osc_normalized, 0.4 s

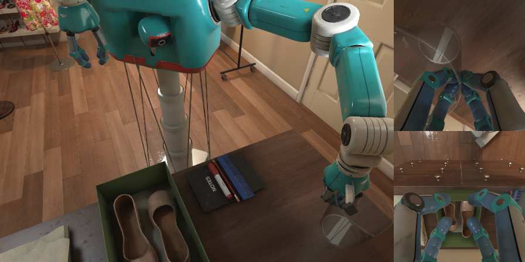R 417 40 384, 0 0 -100, 0 100 0, 32, tips 0 -23 123, 22 0 123, 0 22 123, -22 0 123. L 440 661 133, -1 8 -100, 69 -72 -7, 2, tips 0 8 123, 8 0 123, 0 -8 123, -8 0 123. Camera 824 478 663, -65 -28 -71, -36 93 -3

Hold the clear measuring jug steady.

[-0.036, -0.013, -0.108, 0.130, 0.059, -0.064, 0.48, 0.000, 0.000, 0.000, 0.000, 0.000, 0.000, 0.000, 0.000, 0.000, 0.000, 0.000, 0.000, -0.010, -0.044, 0.127, 0.042, 0.001, 0.001, 1.00, 0.000, -0.034, -0.041, -0.044, 0.000, -0.059, 0.000, 0.044, -0.058, 0.043, 0.000, -0.064]
